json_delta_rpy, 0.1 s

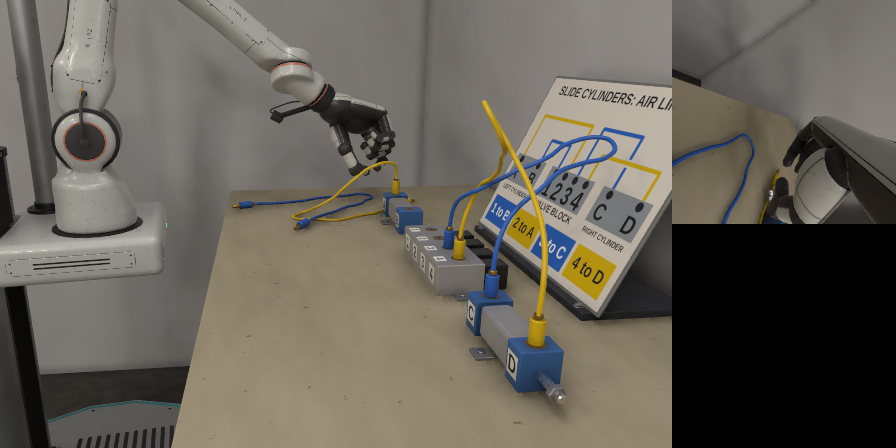R 649 18 71, 33 -35 -87, 82 56 9, 9, tips 24 45 155, 25 89 157, 9 62 105, -14 57 94, -30 56 84. Base. Camera 244 -1207 332, 24 93 -28, 97 -25 0

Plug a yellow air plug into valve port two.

{"arm": {"position": {"x": 1.1, "y": 10.4, "z": -0.9}, "rotation": {"roll": 3.0, "pitch": 2.4, "yaw": 1.2}}}
